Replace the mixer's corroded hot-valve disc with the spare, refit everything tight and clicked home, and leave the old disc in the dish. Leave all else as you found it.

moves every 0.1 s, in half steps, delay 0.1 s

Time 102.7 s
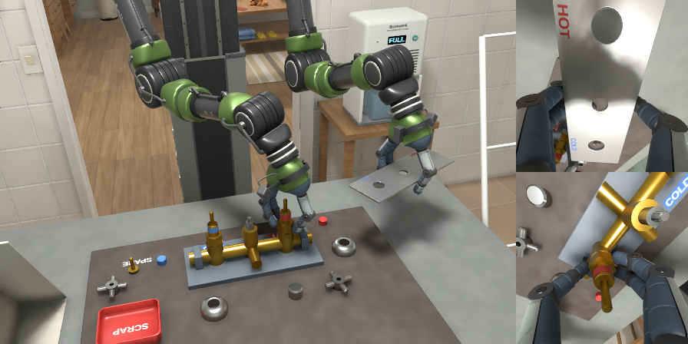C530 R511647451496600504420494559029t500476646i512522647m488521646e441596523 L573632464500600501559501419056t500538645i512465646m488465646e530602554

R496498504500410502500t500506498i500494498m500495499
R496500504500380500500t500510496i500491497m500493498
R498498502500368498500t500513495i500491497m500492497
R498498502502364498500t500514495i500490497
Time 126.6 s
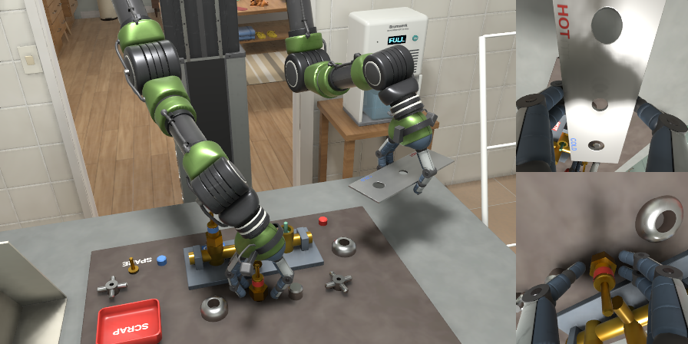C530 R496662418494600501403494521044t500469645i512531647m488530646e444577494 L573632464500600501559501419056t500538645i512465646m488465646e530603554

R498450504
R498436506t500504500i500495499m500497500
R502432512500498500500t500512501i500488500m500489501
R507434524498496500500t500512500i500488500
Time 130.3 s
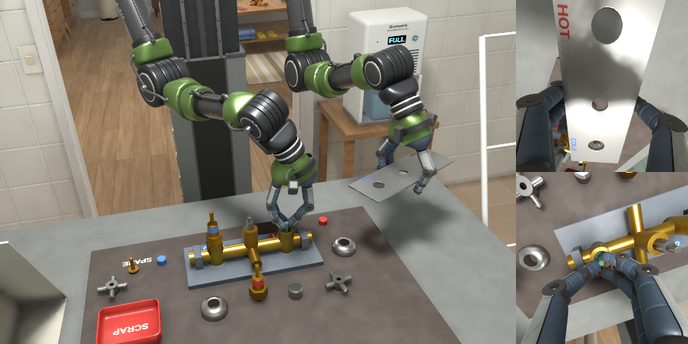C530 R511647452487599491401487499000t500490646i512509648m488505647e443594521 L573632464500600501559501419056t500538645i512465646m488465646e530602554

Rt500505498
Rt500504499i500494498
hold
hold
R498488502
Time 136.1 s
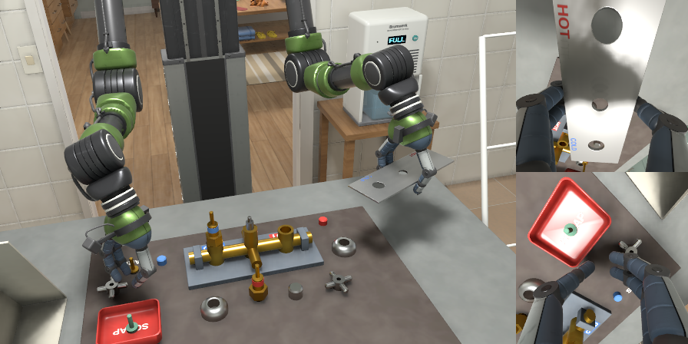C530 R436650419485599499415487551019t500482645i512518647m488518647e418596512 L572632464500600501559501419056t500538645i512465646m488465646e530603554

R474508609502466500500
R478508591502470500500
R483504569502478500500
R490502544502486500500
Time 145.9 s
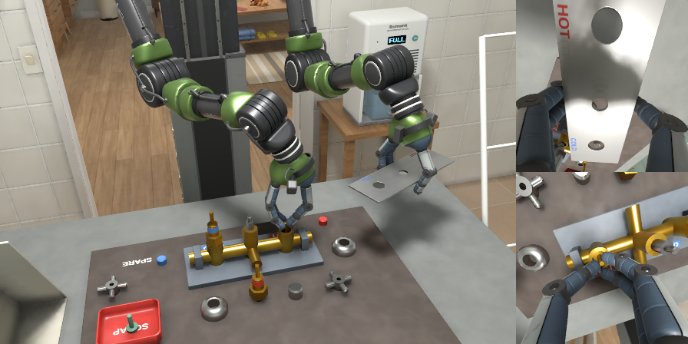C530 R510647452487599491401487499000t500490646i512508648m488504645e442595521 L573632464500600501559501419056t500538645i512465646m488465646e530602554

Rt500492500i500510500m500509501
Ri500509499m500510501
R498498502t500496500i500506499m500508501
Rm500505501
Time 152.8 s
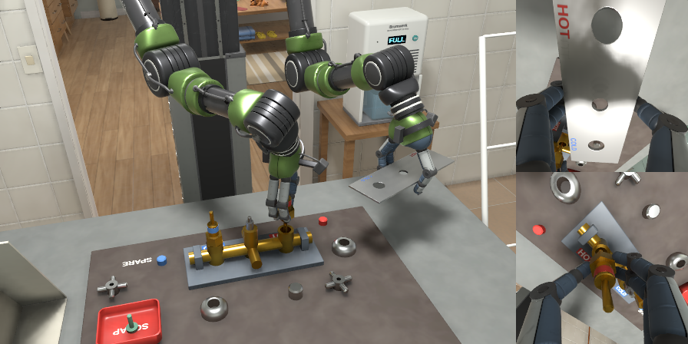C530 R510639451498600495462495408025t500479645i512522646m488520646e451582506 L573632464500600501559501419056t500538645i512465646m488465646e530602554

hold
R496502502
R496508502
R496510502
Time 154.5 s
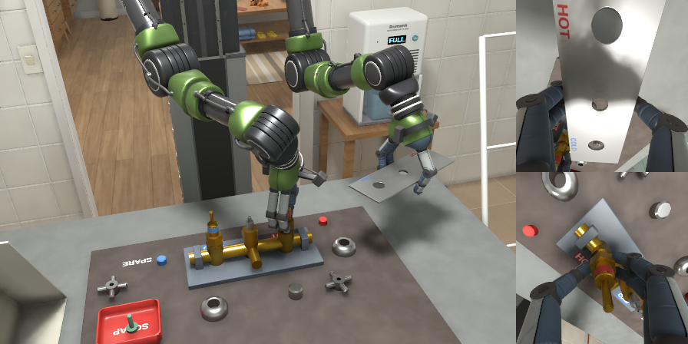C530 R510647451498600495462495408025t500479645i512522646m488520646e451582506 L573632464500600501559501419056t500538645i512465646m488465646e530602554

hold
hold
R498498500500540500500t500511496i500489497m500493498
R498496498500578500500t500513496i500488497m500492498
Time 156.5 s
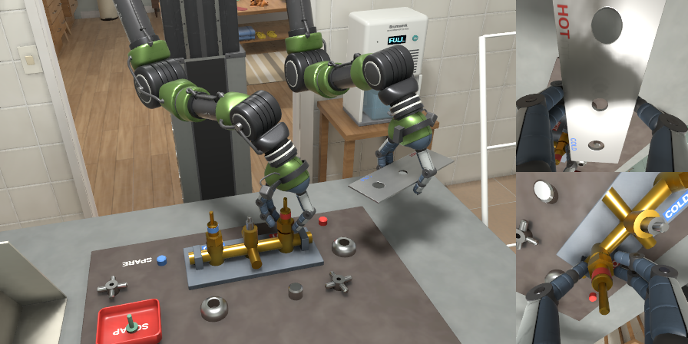C530 R510647450494600502409494541035t500473645i512526646m488524646e440596522 L572632464500600501559501419056t500538645i512465646m488465646e530602554

R500496502500368498500
R500498502502366498500
R498498502502366500500
R498496502502366500500
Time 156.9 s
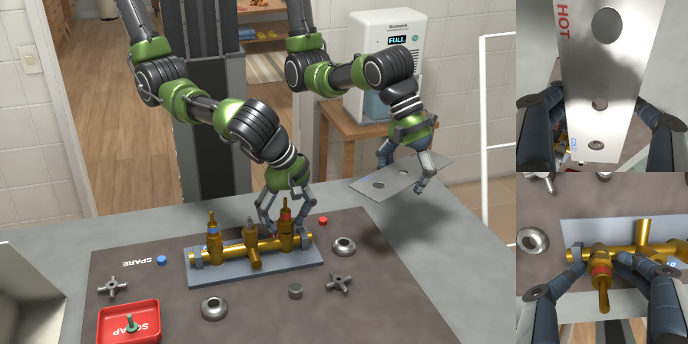C530 R510647450494600497407494463042t500469645i512528646m488529646e443591515 L573632464500600501559501419056t500538645i512465646m488465646e530602554

R498496504502368500500
R498496504502374500500t500504500i500497500m500496500
R498496504502406502500t500511500i500490500m500489500
R498496504502444502500t500503500i500498500m500497500
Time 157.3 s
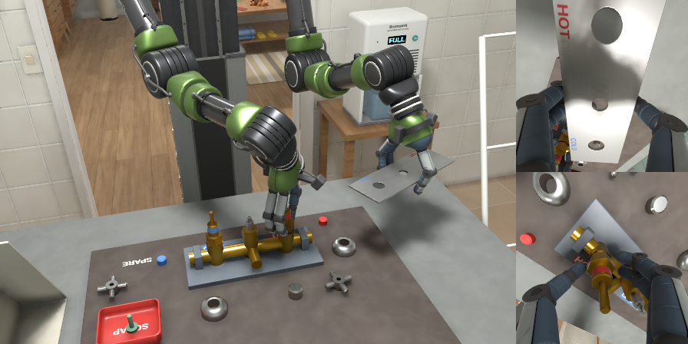C530 R510647450498600494462494408041t500470645i512528646m488529646e451582506 L573632464500600501559501419056t500538645i512465646m488465646e530602554

R498498504502476500500t500502500i500499500m500498500
R498498502500498500500i500496500m500496500
R496498502500542500500t500507498i500495499m500495499
R496498500498588500500t500512497i500491498m500491498
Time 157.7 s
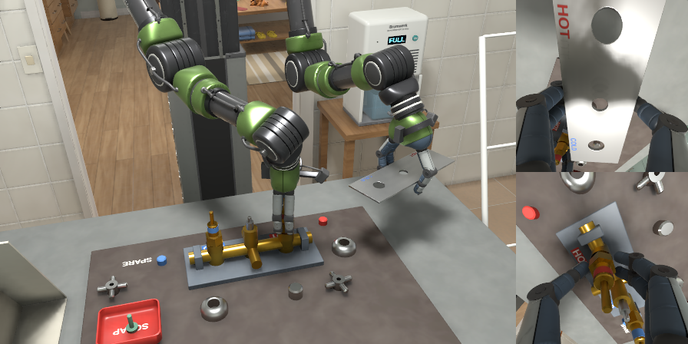C530 R510647451499600494486494401032t500475645i512524646m488523646e454579503 L573632464500600501559501419056t500538645i512465646m488465646e530603554

R498498502500620500500t500500501i500500501m500501500
R498498500500632498500t500504499i500497500m500498500
R498498500500634498500t500510496i500493498m500494498
R498500500498634498500t500515495i500490497m500490497
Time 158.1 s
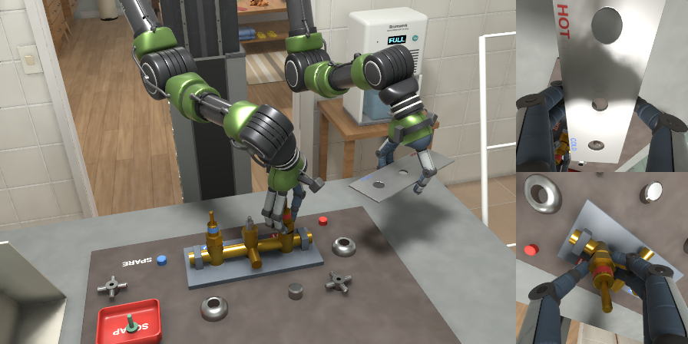C530 R510647451495600496432493427027t500476646i512520646m488520646e448586509 L573632464500600501559501419056t500538645i512465646m488465646e530602554

R498498500498634498500i500491497
R496498498496634498500i500490497
R496498498496632498500
R496498498496626498500t500511497i500493498m500494499
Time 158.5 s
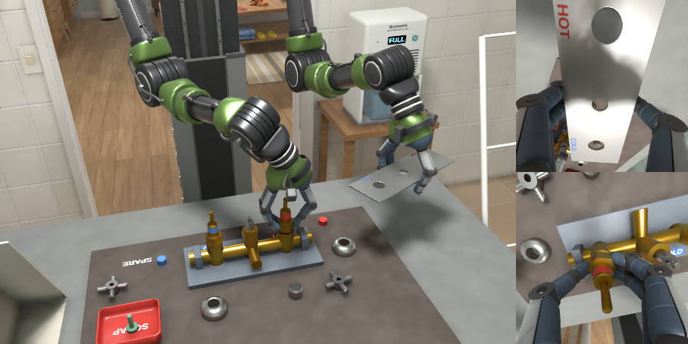C530 R510647451493600500401493490024t500477645i512519646m488517645e442593518 L573632464500600501559501419056t500538645i512465646m488465646e530602554

R496498498496594498500t500504499i500498499m500498499
R496498498496558498500t500499500i500501500m500501500
Rt500498500i500502500m500502500
Rt500497500i500503500m500503500
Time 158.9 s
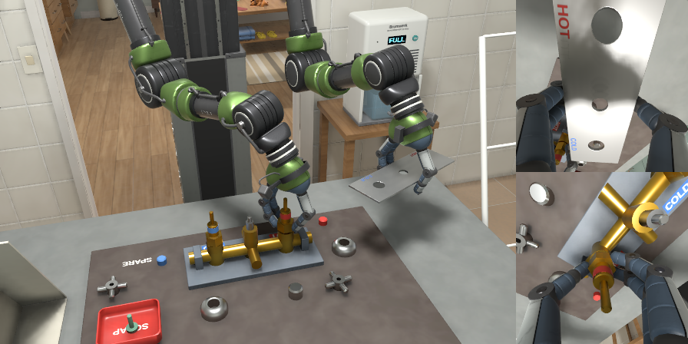C530 R510647451495600503417494555025t500477645i512520646m488518646e440596523 L573632464500600501559501419056t500538645i512465646m488465646e530602554

Rt500496500i500504500m500504500
Rt500494500i500507500m500509500
R496498502500500500500i500506500m500510500
Rt500498500i500505500m500507500
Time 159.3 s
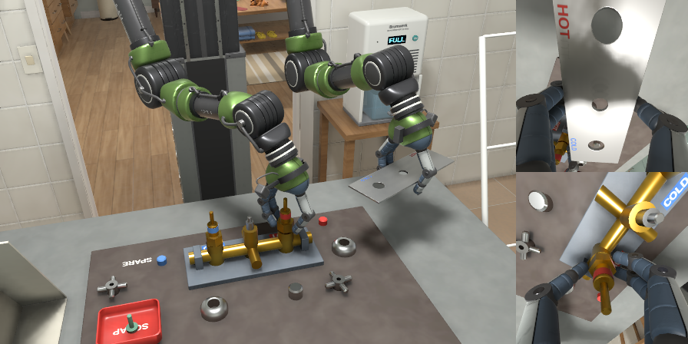C530 R510647450496600502421495561035t500472645i512524646m488523646e440596524 L573632464500600501559501419056t500538645i512465646m488465646e530602554

R498498504500494500500m500503500
R498498504500456500500
R498498504500412502500
R498498502500380500500
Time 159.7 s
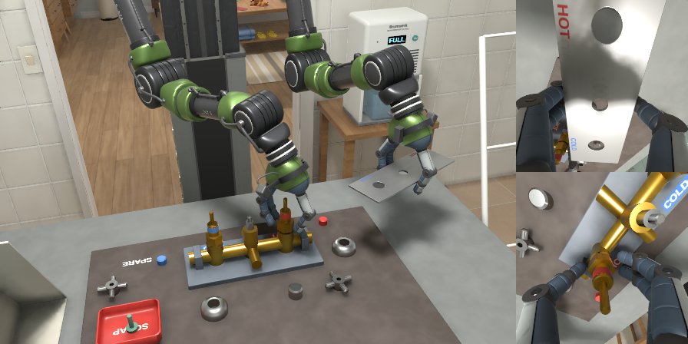C530 R510647450495600502416495555043t500469645i512529646m488530646e440596523 L573632464500600501559501419056t500538645i512465646m488465646e530602554

R498498502500370500500
R498496500502368498500
R500496502502366498500
R500496502502366500500
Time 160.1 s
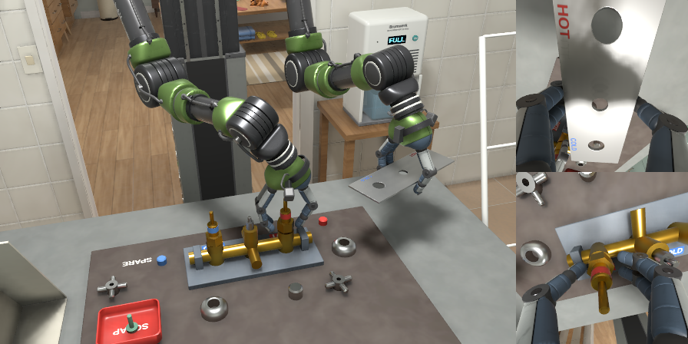C530 R510647451494600498402493483043t500469645i512529646m488530646e442593517 L573632464500600501559501419056t500538645i512465646m488465646e530602554

R498498502502366500500
R498498502502368500500
R498496504502374500500t500503500i500497500m500497500
R498496504502406500500t500511500i500490500m500489500
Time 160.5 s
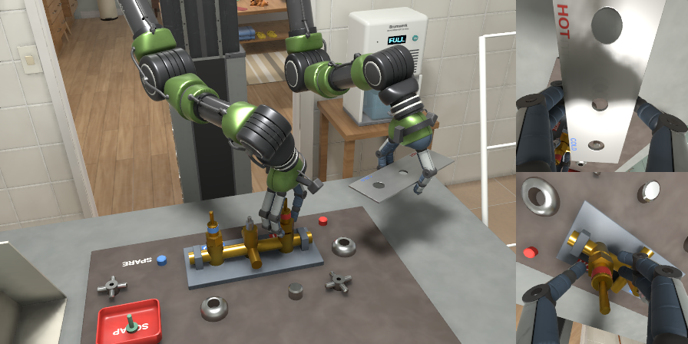C530 R510647450497600494446493416043t500469645i512529646m488530646e449584507 L573632464500600501559501419056t500538645i512465646m488465646e530602554

R498496504502444500500
R496498504502476500500t500503500i500497500m500498500
R496496502500500500500t500505498i500497499m500499499
R496498500498544500500t500510496i500495498m500496498
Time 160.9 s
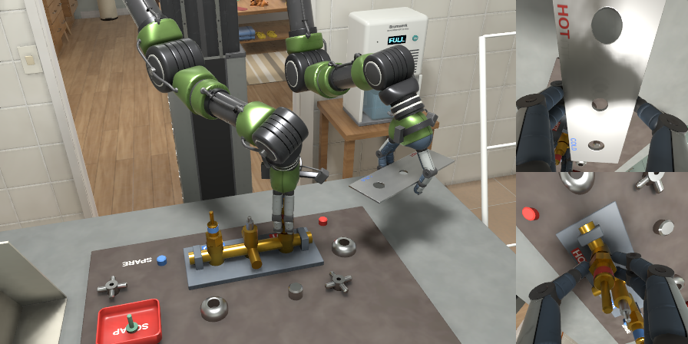C530 R510647451499600494485494401028t500476646i512521646m488521646e454579503 L573632464500600501559501419056t500538645i512465646m488465646e530603554

R498498500498588500500t500505498i500498499m500499499
R498498498498620500500t500507498i500496499m500497500
R498498498500632498500t500508498i500495499m500497500
R498498498500634498500t500510498i500494499m500495500
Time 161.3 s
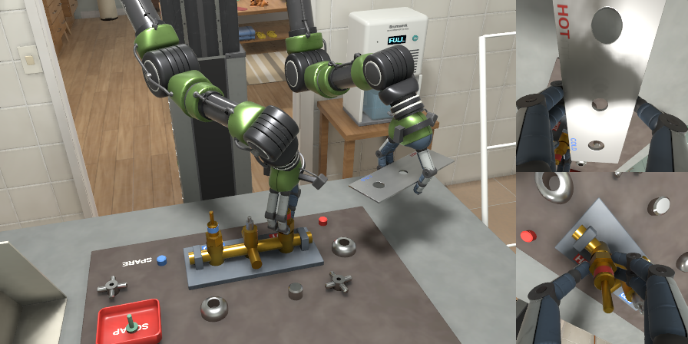C530 R510647451496600494448493415026t500477645i512521646m488520645e449584507 L573632464500600501559501419056t500538645i512465646m488465646e530602554

R498498498500634496500t500512497i500493499m500495499
R496498498498636498500t500513496i500493498m500495499
R496498498498636498500t500515495i500492497m500494498
R496498498498636498500
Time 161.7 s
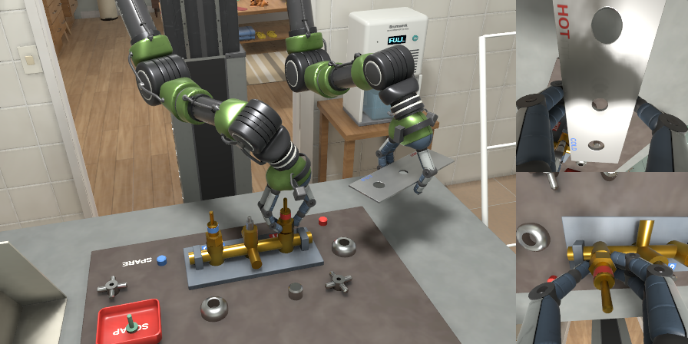C530 R510647451494600498405494469025t500477645i512520646m488518645e443592516 L573632464500600501559501419056t500538645i512465646m488465646e530602554

R494498498496628496500t500511496i500494498m500496498
R494498498496596496500t500504499i500498500m500499500
R494498500496558498500t500499500i500501500m500501500
Rt500498500i500502500m500502500
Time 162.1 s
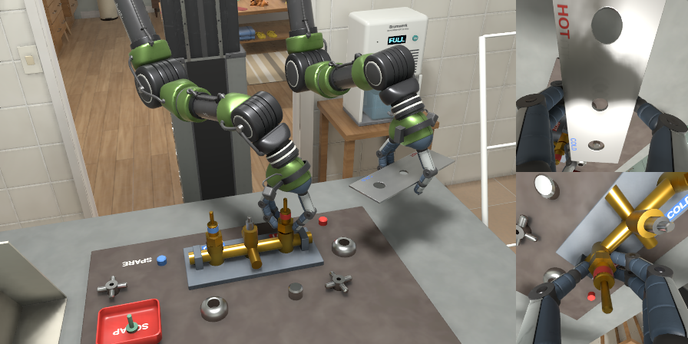C530 R510647450495600503414494551025t500477645i512520646m488518645e440596523 L573632464500600501559501419056t500538645i512465646m488465646e530602554

R496498500498504500500t500497500i500504500m500504500
R496498500500464500500t500496500i500505500m500505500
R496498502500422500500t500495500i500507500m500508501
R498498502500394500500t500495500
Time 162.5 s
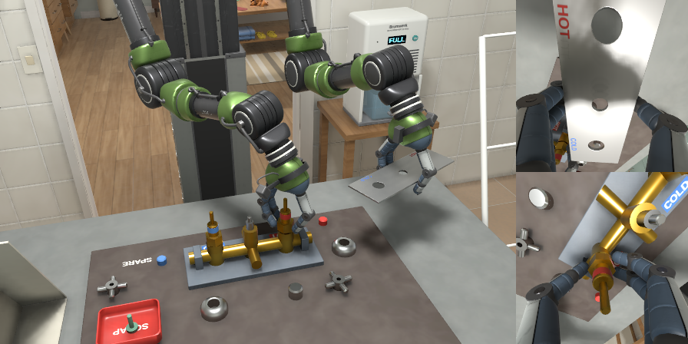C530 R510647450495600502416495555032t500473645i512523646m488522645e440596523 L572632464500600501559501419056t500538645i512465646m488465646e530602554

R500498504500382500500t500498500i500504500m500505501
R500496502500380498500
R500498502500380498500
R498496500500380498500
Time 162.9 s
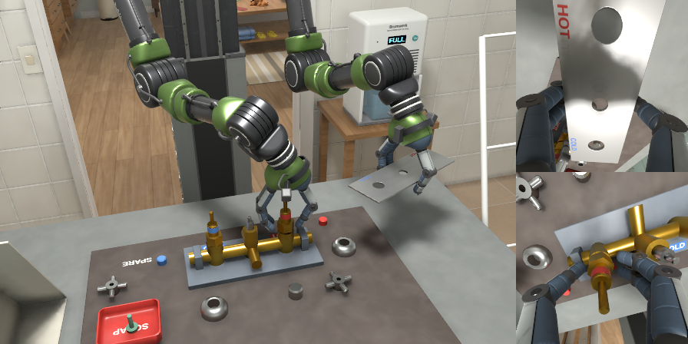C530 R510647451494600499401494490042t500469645i512528646m488528646e442593518 L573632464500600501559501419056t500538645i512465646m488465646e530602554

R498496502502386500500t500504500i500497500m500496500
R498496502502414500500t500511500i500490500m500490500
R500498504502448500500t500503500i500498500m500497500
Rt500502500i500499500m500498500
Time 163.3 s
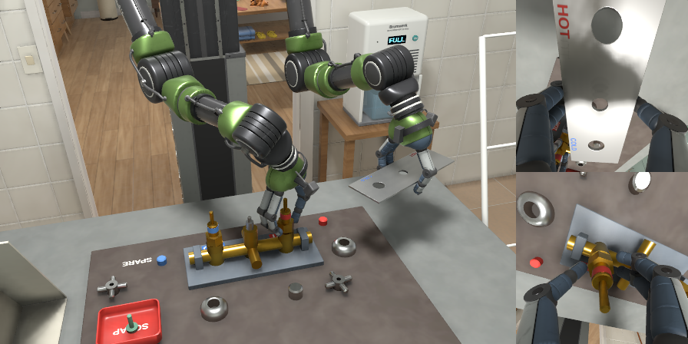C530 R510647450496600495429494430035t500473645i512526646m488525647e447587510 L573632464500600501559501419056t500538645i512465646m488465646e530602554

R498498502500492500500t500499500i500496500m500496500
Ri500496500
hold
Rt500503499i500499499m500498499
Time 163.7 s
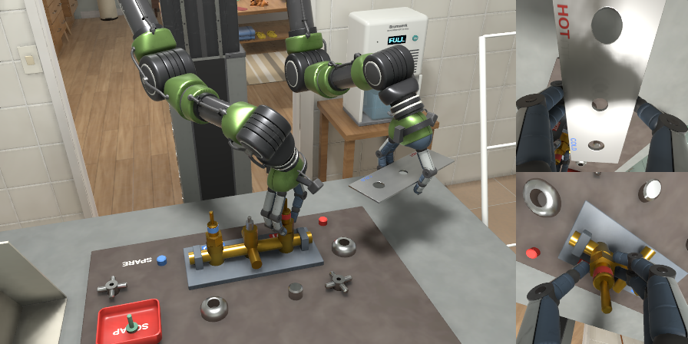C530 R510647451497600495436494423031t500475645i512523646m488522647e448585508 L573632464500600501559501419056t500538645i512465646m488465646e530603554

R498498502500508500500t500508498i500495499m500495498
R498498502500542500500t500511497i500493498m500493497
R498498502500580500500
R498498502498606500500t500510497i500493498m500491497
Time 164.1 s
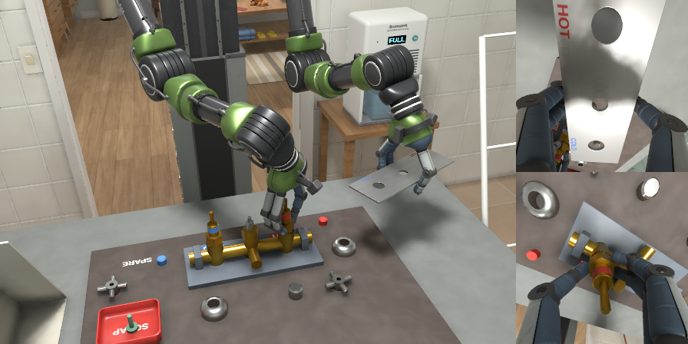C530 R510647450496600496431494428027t500477645i512521646m488520646e447586509 L573632464500600501559501419056t500538645i512465646m488465646e530602554

R498498502498616498500t500510497i500492498
R498498502498620498500t500511497
R496498500498620498500
R496498500498620498500t500512496i500491497m500490497
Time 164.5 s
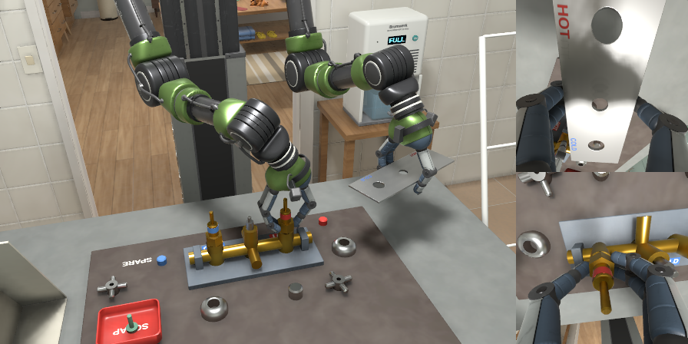C530 R510647450494600499401494487026t500477645i512520646m488520646e442593517 L573632464500600501559501419056t500538645i512465646m488465646e530602554

R498498500498614498500t500510497i500493498m500492498
R498498500498586498500t500503499i500498499m500497499
R498496500498552498500t500499500i500501500m500501500
R498498500498524498500t500498500i500503500m500502500
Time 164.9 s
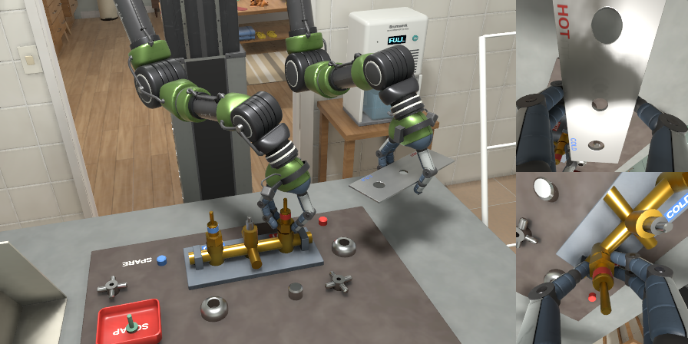C530 R510647450495600503415494552026t500477645i512520646m488520646e440596523 L573632464500600501559501419056t500538645i512465646m488465646e530602554

R498498502500502500500t500496500i500504500m500503500
R498498504500456502500t500495500i500505500m500504500
R498498504500412502500i500506500m500507499
R498498504500382500500m500506500
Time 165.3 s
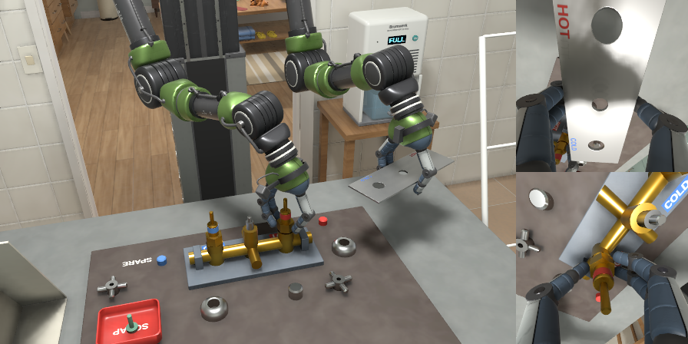C530 R510647450496600502419495559032t500474645i512523646m488523647e440596523 L572632464500600501559501419056t500538645i512465646m488465646e530602554

R498498502502370500500t500498500i500503500m500504500
R498498502502366498500t500499501
R498498502502366498500
R498498502502366498500
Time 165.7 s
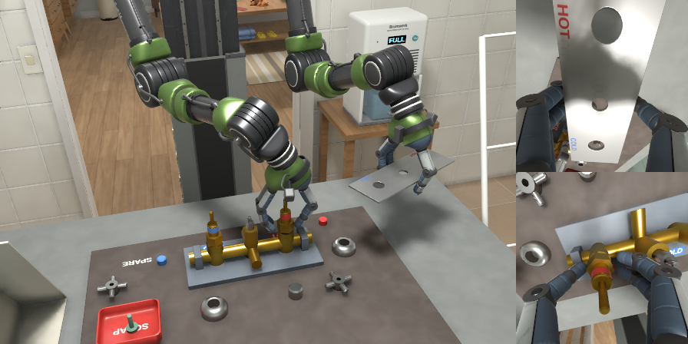C530 R510647450493600498402493483041t500470645i512528646m488529646e442592517 L573632464500600501559501419056t500538645i512465646m488465646e530602554

R500496502502368500500
R500496504502368500500
R498496504502374500500t500505499i500497500m500496500
R498496506502406500500i500490500m500490500
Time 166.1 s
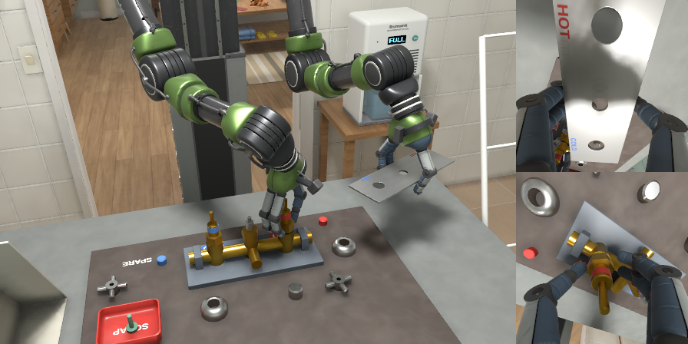C530 R510647450497600494445493417041t500470646i512528646m488529646e449584507 L573632464500600501559501419056t500538645i512465646m488465646e530602554

R498496504502444500500t500505500
R496498504500476502500t500504500i500496500m500496500
R496496502500498500500t500504500i500501500m500501500
R498498504500542500500t500501500i500499500m500499500
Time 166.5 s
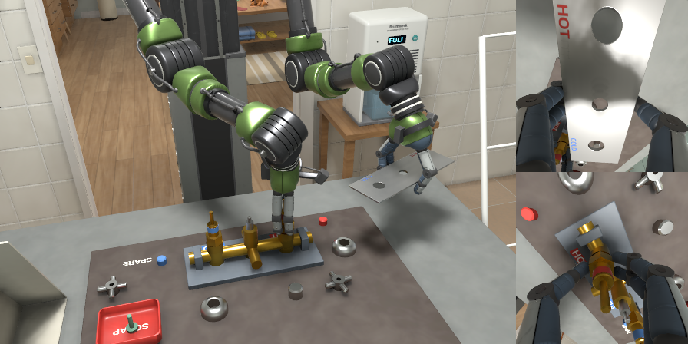C530 R510647450500600494485494401030t500475645i512522647m488521647e454579503 L573632464500600501559501419056t500538645i512465646m488465646e530603554

R498498502500588500500t500505499i500494499m500495499
R498498500500620500500t500511496i500490497m500490497
R498498500500630498500t500515494i500488496m500488496
R498498500498632498500t500514495i500490497m500491497
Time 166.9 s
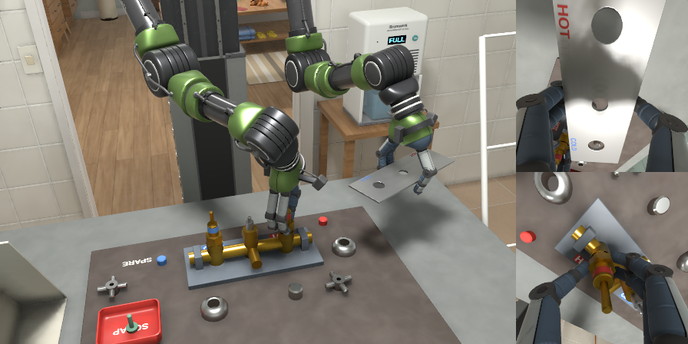C530 R510647451497600495456494410026t500477645i512520646m488520646e450584507 L573632464500600501559501419056t500538645i512465646m488465646e530603554

R498498500498634498500t500515495i500489497m500491498
R498498500498634498500
R496498498498634498500
R496498498496632498500
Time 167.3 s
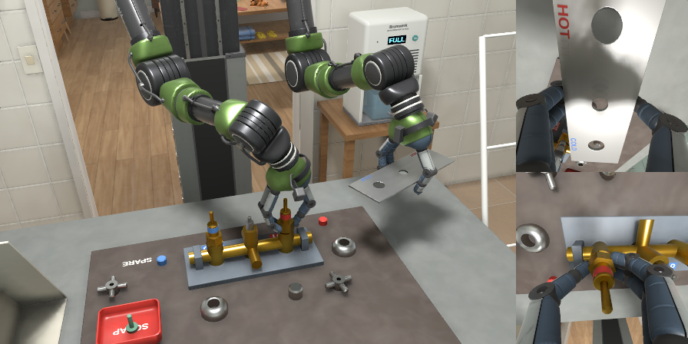C530 R510647451493600499402493480023t500478645i512519646m488518646e443592516 L573632464500600501559501419056t500538645i512465646m488465646e530602554

R496498498496626498500t500511497i500492498m500494498
R496498498496594498500t500504499i500497499m500498499
R496496498496556498500t500499500i500501500m500501500
R496498498496526500500t500498500i500502500m500502500
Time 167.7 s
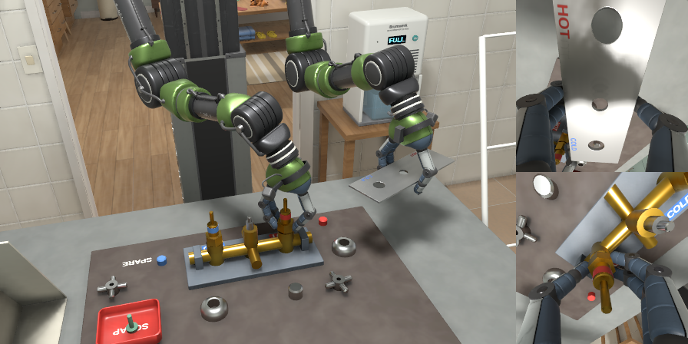C530 R510647451495600503415494552024t500477645i512519646m488518646e440596523 L573632464500600501559501419056t500538645i512465646m488465646e530602554

R496498500498510500500t500497500i500503500m500503500
Rt500496500i500504500m500504500
Rt500493500i500507500m500510500
Rt500495500m500510500
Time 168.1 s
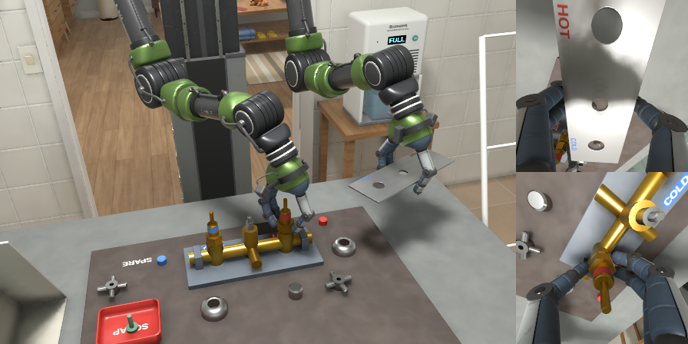C530 R510647450496600503421495561031t500474645i512522646m488521646e440596524 L573632464500600501559501419056t500538645i512465646m488465646e530602554

Rt500498500i500505500m500506500
R496498502500492500500
R496498502500454500500
R496498502500412502500
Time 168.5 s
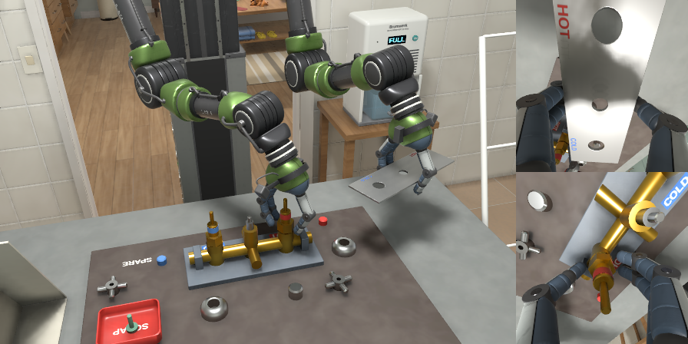C530 R510647450496600502420495560042t500469645i512528647m488530646e440596524 L573632464500600501559501419056t500538645i512465646m488465646e530602554

R498498502500382500500
R500498502500370500500
R500498502502366498500
R500498502502366500500
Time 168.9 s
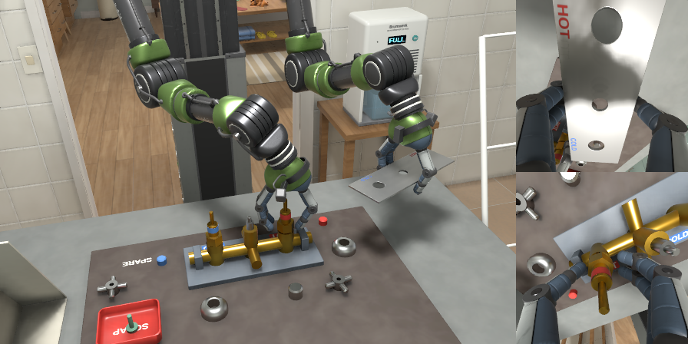C530 R510647450494600499400494503042t500470645i512529647m488530646e441594519 L573632464500600501559501419056t500538645i512465646m488465646e530602554

R498496502502366500500
R498496504502368500500
R498496504502368500500
R498496504502374500500t500504500i500496500m500496500
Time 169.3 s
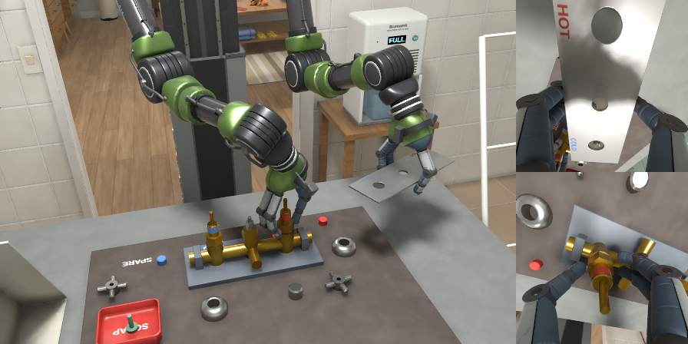C530 R510647450495600495430493429042t500470645i512529647m488530646e447587510 L573632464500600501559501419056t500538645i512465646m488465646e530602554

R498496504502406500500t500511500i500490500m500489500
R498496504502444500500t500503500i500497500m500497500
R498498504502476500500t500501500i500498500m500498500
R498498502500498500500t500501500i500499500m500499500
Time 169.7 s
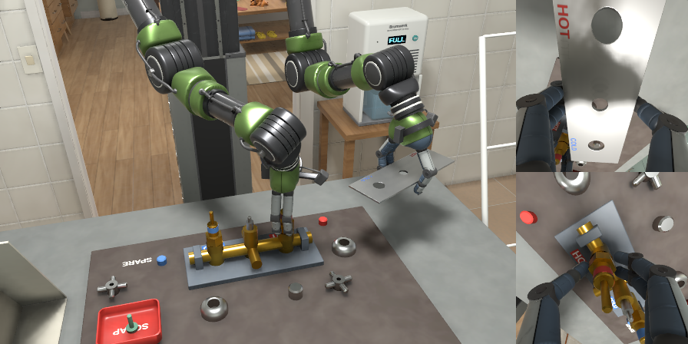C530 R510647451499600494483494402030t500476645i512523647m488523646e453579504 L573632464500600501559501419056t500538645i512465646m488465646e530602554

R496498502500542500500t500508498i500494499m500494499
R498498500498588500500t500513496i500490497m500490497
R498498500500620500500t500515495i500488497m500489497
R498498498500632498500i500491497
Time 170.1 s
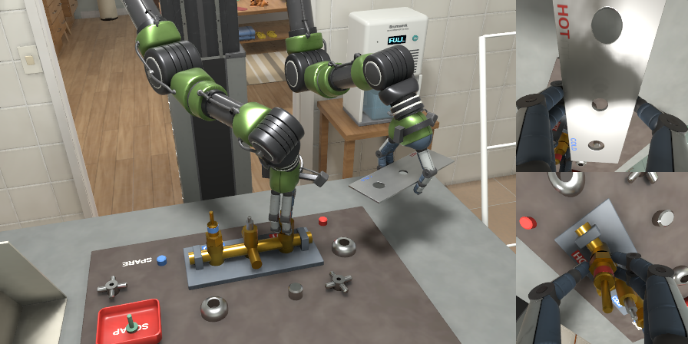C530 R510647451498600494465494406026t500477645i512520646m488520646e451581505 L573632464500600501559501419056t500538645i512465646m488465646e530603554

R498498498500634498500t500515495i500490497
R498498498498634498500i500491497
R496498498498634498500
R496498498496636498500
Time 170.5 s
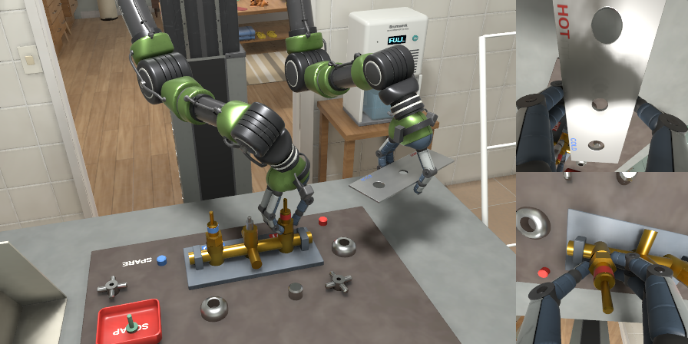C530 R510647451494600498409493460024t500478645i512519646m488518645e444590513 L573632464500600501559501419056t500538645i512465646m488465646e530602554

R494498498496636498500
R494498498496628498500t500511497i500493498m500495499
R494496498496594496500t500504499i500498499m500498499
R494496498496558498500t500499500i500501500m500501500
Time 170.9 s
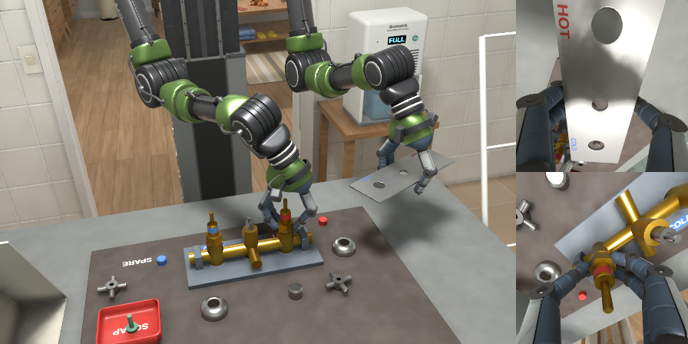C530 R510647451494600502405493530024t500477645i512519646m488518645e441595522 L573632464500600501559501419056t500538645i512465646m488465646e530602554

Rt500498500i500502500m500502500
R494498500498504500500t500497500i500503500m500503500
R496498502500458500500t500497500i500505500m500504500
R496500502500412502500t500495500i500507500m500509500
